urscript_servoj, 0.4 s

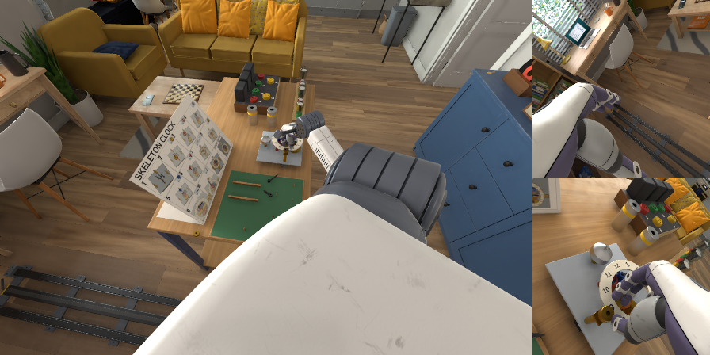R joints -13 29 34 100 27 -66 8, 398 -583 109, 0 -1 -100, 85 -52 0, 17, tips 11 33 123, 24 65 125, 7 66 125, -10 40 66, -21 39 59. L joints 95 43 -68 113 68 -97 64, 539 150 493, 0 0 -100, -100 0 0, 96, tips 15 12 123, 21 -106 124, 4 -106 125, -13 -107 122, -28 -104 102. Torso joints 837. Base. Head -52 55. Camera 95 -58 738, 36 -45 -82, -78 -62 0
servoj([-0.2352, 0.5113, 0.5955, 1.7462, 0.4745, -1.1544, 0.1391]) # right
rq_move(209) # right
set_thumb([0.011, 0.033, 0.123]) # right
set_index([0.024, 0.065, 0.125]) # right
set_middle([0.007, 0.066, 0.125]) # right
set_ring([-0.010, 0.040, 0.066]) # right
set_little([-0.021, 0.039, 0.059]) # right
servoj([1.6512, 0.7503, -1.1880, 1.9677, 1.1885, -1.7010, 1.1137]) # left
rq_move(0) # left
set_thumb([0.015, 0.012, 0.123]) # left
set_index([0.021, -0.106, 0.124]) # left
set_middle([0.004, -0.106, 0.125]) # left
set_ring([-0.013, -0.107, 0.122]) # left
set_little([-0.028, -0.104, 0.102]) # left
set_torso([0.837])
set_base([0.000, 0.000, 0.0000])
set_head([-0.9009, 0.9590])

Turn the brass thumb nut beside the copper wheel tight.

servoj([-0.2712, 0.5125, 0.5929, 1.7701, 0.5393, -1.1327, 0.0792]) # right
rq_move(189) # right
set_thumb([0.015, 0.026, 0.124]) # right
set_little([-0.022, 0.040, 0.059]) # right
servoj([1.6522, 0.7484, -1.1884, 1.9682, 1.1882, -1.7026, 1.1152]) # left
set_base([0.000, 0.000, 0.0006])
